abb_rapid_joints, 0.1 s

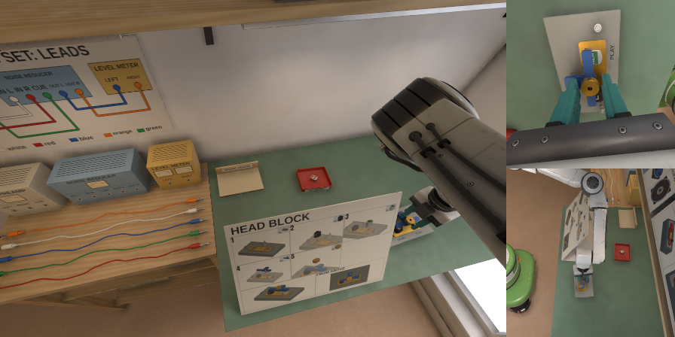R joints 12 81 125 77 -88 -54 169, 641 -369 68, 0 0 -100, -99 -15 0, 33. Torso joints 587. Base. Camera 514 178 680, 58 -14 -80, -24 -97 0
MoveAbsJ [12.0,80.7,125.0,76.7,-88.1,-54.1,169.1], vmax, fine, tool0;
g_MoveTo 32.7;
Set_torso [587.3];
Set_base [0.0,0.0,0.0];

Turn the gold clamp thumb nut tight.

MoveAbsJ [12.2,81.4,125.7,77.0,-89.0,-53.5,149.9], vmax, fine, tool0;
Set_torso [584.6];
Set_base [0.1,0.0,0.0];
